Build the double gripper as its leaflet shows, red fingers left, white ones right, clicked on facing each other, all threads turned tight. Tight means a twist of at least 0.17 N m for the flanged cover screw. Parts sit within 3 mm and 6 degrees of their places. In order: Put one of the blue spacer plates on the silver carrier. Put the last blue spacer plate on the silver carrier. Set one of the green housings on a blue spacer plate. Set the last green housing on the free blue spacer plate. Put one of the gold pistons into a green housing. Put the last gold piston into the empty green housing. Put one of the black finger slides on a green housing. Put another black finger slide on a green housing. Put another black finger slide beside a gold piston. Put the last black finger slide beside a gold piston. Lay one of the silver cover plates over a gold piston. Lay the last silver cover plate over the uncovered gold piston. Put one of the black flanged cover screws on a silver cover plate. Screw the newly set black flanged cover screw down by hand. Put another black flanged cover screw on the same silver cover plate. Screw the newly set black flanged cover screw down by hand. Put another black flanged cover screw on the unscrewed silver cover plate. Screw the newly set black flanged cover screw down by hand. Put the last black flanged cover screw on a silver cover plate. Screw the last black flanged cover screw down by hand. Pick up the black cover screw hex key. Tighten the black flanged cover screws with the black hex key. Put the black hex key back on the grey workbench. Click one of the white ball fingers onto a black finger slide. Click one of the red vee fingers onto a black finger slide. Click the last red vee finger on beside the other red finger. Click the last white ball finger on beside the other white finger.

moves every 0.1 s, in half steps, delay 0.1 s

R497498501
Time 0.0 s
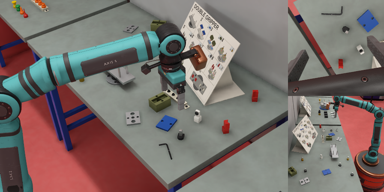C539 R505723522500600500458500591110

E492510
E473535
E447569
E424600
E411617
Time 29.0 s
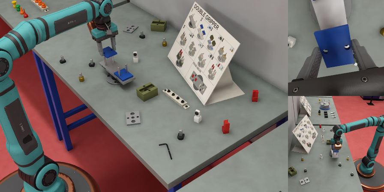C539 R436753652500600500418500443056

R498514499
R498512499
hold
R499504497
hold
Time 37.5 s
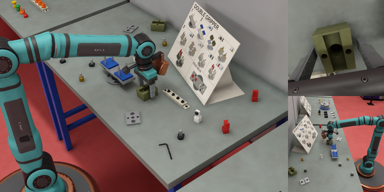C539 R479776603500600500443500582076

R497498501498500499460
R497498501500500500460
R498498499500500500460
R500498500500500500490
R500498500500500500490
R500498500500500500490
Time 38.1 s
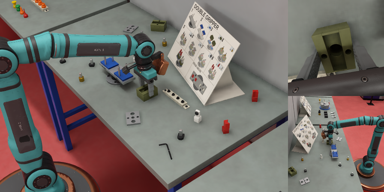C539 R479776603500600500443500582056

R498498499
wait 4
R498482499
R497462501500502500500
R494430505500514500500
R487406513500530500500
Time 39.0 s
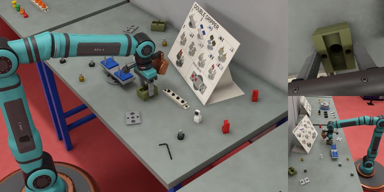C539 R479775603500600500443500582056

R470384531500554500500
R453374551500576500500
R430384577500592500500
R413406596500598500500
R401436609500600500500
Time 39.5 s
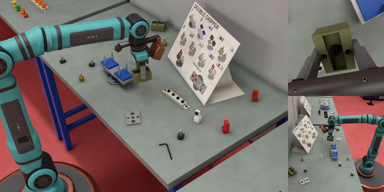C539 R473754610500600500478500598056

R394458617502600500500
R388476620502600500500
R388488622502600500500
R388498624501600502500
R394504617501596502500
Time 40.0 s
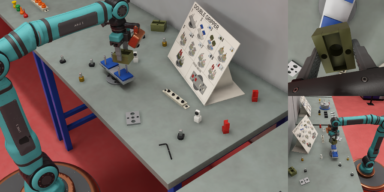C539 R453745633501600500546500589056

R411512600501574502500
R434516573501548501500
R459514542
R481508518502510501500
hold
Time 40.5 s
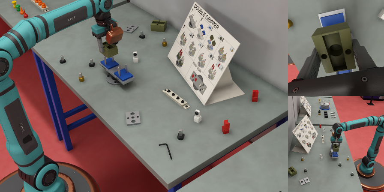C539 R436748651500600500582500558056

hold
hold
R499502497
R499508497
R499512497
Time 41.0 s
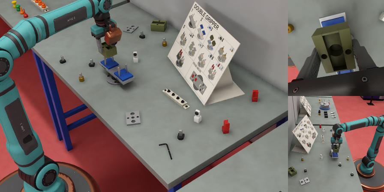C539 R436749652500600500583500557056

R498512499
R498508499
hold
hold
hold
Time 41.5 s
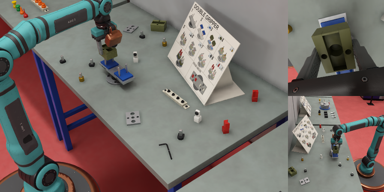C539 R436751652500600500582500557056

hold
R499510497
R499528497
R499544497
R499550497
R499542497
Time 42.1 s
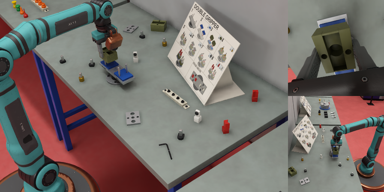C539 R436756652500600500582500557056

R499532497
R499518497
hold
hold
hold
R499502497500500500520
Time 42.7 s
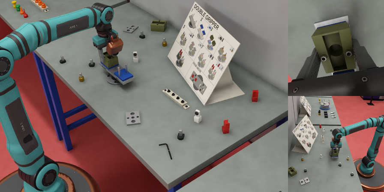C539 R436762652500600500582500557056

hold
hold
hold
R498488499
R498472499
R498456499
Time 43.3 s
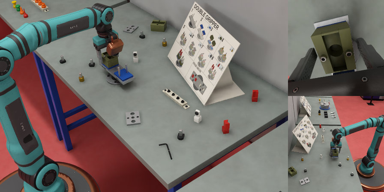C539 R436762652500600500582500557076

R498444499
R506442512500492500500
R520448538502476501500
R536462567503450502500
R549478591504418505500
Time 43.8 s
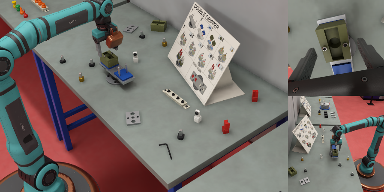C539 R437753654500600500580500560076

R556490604505392507500
R560498608505376509500
R559502610504372509500
R559504610503370512500
R558506608500372510500
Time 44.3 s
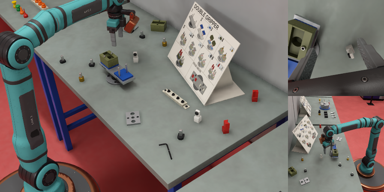C539 R448750674494600500523501597076

R557508607499372510500
R557510606499372510500
R558510607495370509500
R561510607494370508500
R562510605492370507500
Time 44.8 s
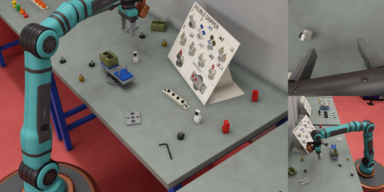C539 R459752696490599491438501578076

R562510605491372505500
R565510606490372503500
R566510608490372502500
R566510608490370500500
R568512610490370496500
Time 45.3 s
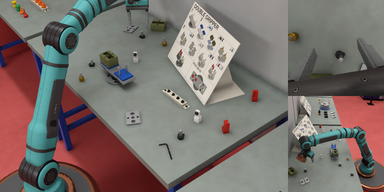C539 R472754718500598480400500500076

R570514608491370494500
R569520610492372493500
R570528608494372491500
R564536594495390490500
R555544569497422492500
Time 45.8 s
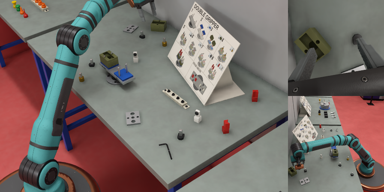C539 R486758741521596483438500422076

R538538543500458496500
R521526519
R508508506502494499500
hold
hold
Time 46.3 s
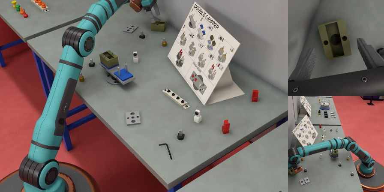C539 R494766751528596491469500405076

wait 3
R501496496
hold
hold
R505516496
R511534494500498500500
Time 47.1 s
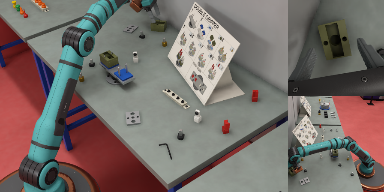C539 R494765750528596491469500405076

R515548495
R515548493
R513536494
R508524493
R505512496
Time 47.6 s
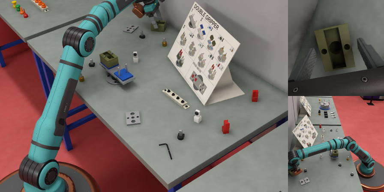C539 R497774750528596491470500405076

hold
hold
R499496496500500500460
R499496496500500500460
R499496496500500500460
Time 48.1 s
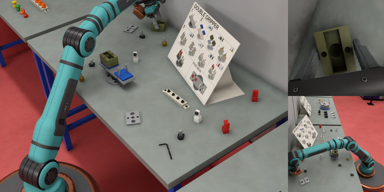C539 R497776750528596491470500405056

R499496498500500500490
R499496498500500500490
R499496498500500500490
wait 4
R495478497
R491460497
R482434483500502500500
R473418460502506499500
R462412422502512499500
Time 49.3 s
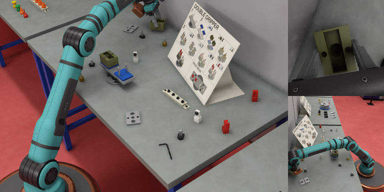C539 R496772749528596491470500405056

R454416385502518499500
R448432357500522500500
R446446345500526500500
R445458341498526501500
R446464338498526501500
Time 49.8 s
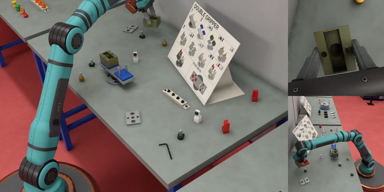C539 R488758728527595488459501409056

R447466336498526501500
R447466335500526500500
R447466336500526500500
R448466336500526500500
R448468337500526500500
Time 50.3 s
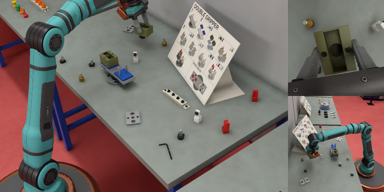C539 R477752696525595483443500418056

R447470338500526500500
R447472338498526501500
R446472336498526501500
R445478335499526501500
R445482337500526500500
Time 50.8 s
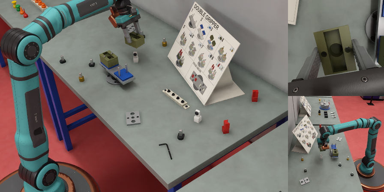C539 R467746664521595479430500429056

R445488339500526500500
R447496345500524500500
R455506371
R467514405499510502500
R481514444
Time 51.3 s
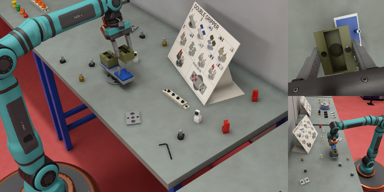C539 R456745632518596477419501442056

hold
hold
hold
hold
R498500499
R497506501
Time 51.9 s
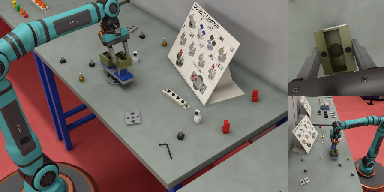C539 R454748626516596476418500443056

R497512501
R499512502
R498508499
R498502499
hold
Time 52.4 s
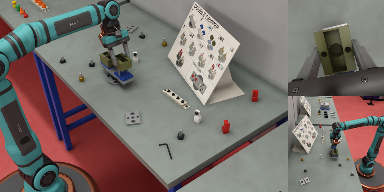C539 R454750626516596476418500443056

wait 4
R497498501
hold
hold
R498496499
hold
hold
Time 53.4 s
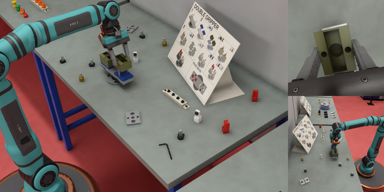C539 R454751626517596475418500443056

R498512499
R498528499
R498546499
R498550499
R498544499
R498532499
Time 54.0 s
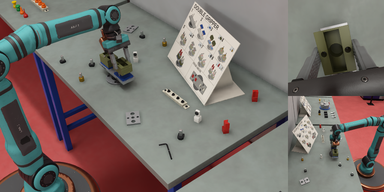C539 R454757626516596475418500443056

R498516499
hold
hold
R498500499500500500520
hold
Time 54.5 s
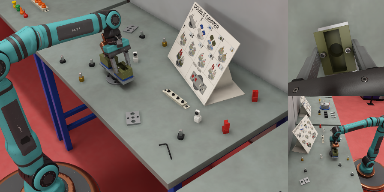C539 R454761626517596476418500443056

hold
hold
R498496499
R498482499
R498466499
R498450499
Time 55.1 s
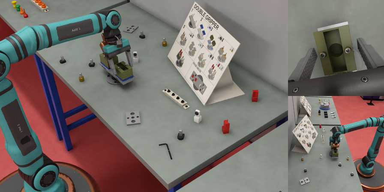C539 R454761626517596475418500443076

R501444503500502500500
R517456529502514501500
R535474558504532501460
R558492596508560503460
R570500620511586504466
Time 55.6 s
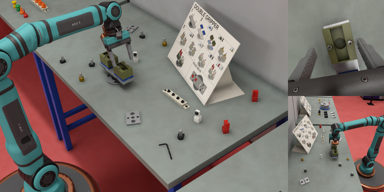C539 R456752629515596476414500448068

R578502635516604504500
R581504638516612502500
R584504640516614499500
R584504642516616496500
R588506644517616494500
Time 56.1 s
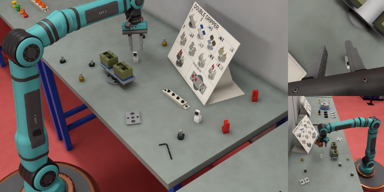C539 R471753656498598480401500513034

R587506643516616491500
R590508643514616488500
R591510642512616486500
R590520639510614485500
R585530631509608484500
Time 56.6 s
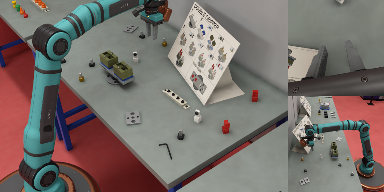C539 R489755685493600494441501581034

R567540603506582488500
R547544570503552490500
R524532535501526494500
hold
hold
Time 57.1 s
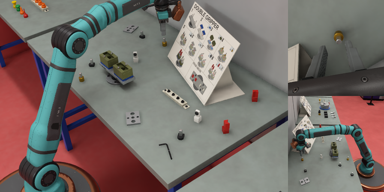C539 R502762705500600499491501600034

R500498498502500500500
hold
hold
hold
R500518498
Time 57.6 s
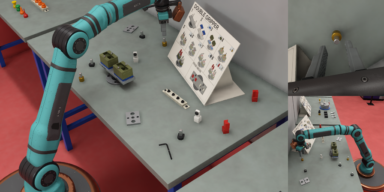C539 R502763705500600500492500600034

R502538500
R502550500
R502544500
R500532498
R498522496
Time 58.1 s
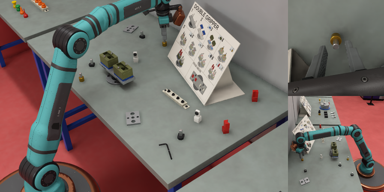C539 R502770705500600500492500600034

hold
hold
R500498498
R500498498500500500466
hold
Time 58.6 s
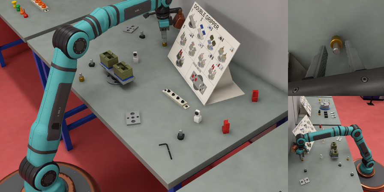C539 R502773705500600500492500600034

hold
hold
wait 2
R500480498
R496460496
R485434487500496500500
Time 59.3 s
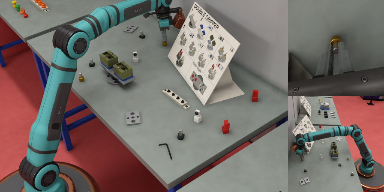C539 R503772705500600500492500600011

R468418473500492500500
R440412451500484500500
R412414429500478500500
R391426411500474500500
R381436403500472500500
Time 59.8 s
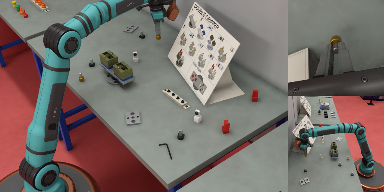C539 R493757698500600500483500599011

R376446399500472500500
R373452399500472500500
R372456397500472500500
R373458397500470500500
R374462396499470502500
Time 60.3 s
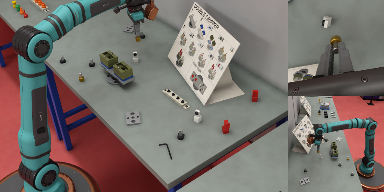C539 R468747678501600500465500594011

R373468397499470502500
R371476397499472502500
R377488402500474500500
R399502418500480500500
R427514439
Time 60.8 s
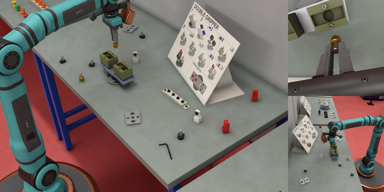C539 R443743658501600500447500585011

R458516466499494502500
hold
hold
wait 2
R498502499
R498508499
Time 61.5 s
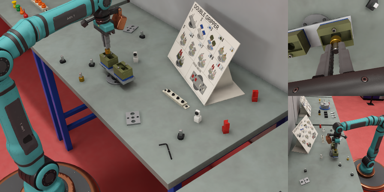C539 R436745652500600500443500582011

R498514499
R499516497
R499516497
R499516497
R498516499
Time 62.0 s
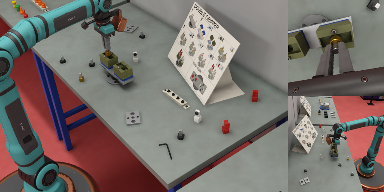C539 R436748652500600500443500582011

R498516499
R498516499
R499514497
R499510497
hold
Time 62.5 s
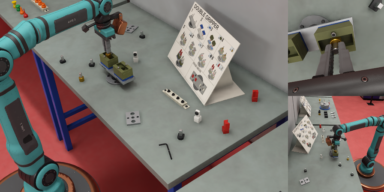C539 R436752652500600500443500582011

R498500499
hold
hold
R498510499
R499522497
R499526497
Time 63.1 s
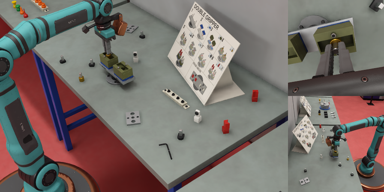C539 R436753652500600500443500582011

R499522497
hold
R498504499
hold
hold
